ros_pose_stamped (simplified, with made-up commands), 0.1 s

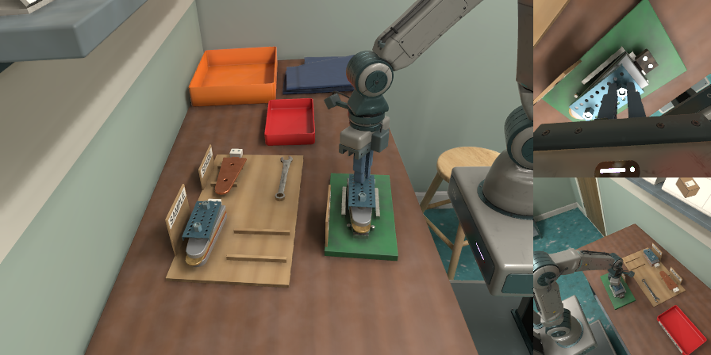R 420 61 82, 0 0 -100, -62 -78 0, 13. Base. Camera 525 823 617, 11 -81 -58, -99 -8 -7
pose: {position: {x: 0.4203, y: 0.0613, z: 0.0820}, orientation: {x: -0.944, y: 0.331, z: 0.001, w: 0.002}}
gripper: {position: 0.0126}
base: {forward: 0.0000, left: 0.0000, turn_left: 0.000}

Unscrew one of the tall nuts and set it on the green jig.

pose: {position: {x: 0.4202, y: 0.0614, z: 0.0829}, orientation: {x: -0.996, y: 0.093, z: -0.003, w: 0.002}}
gripper: {position: 0.0067}
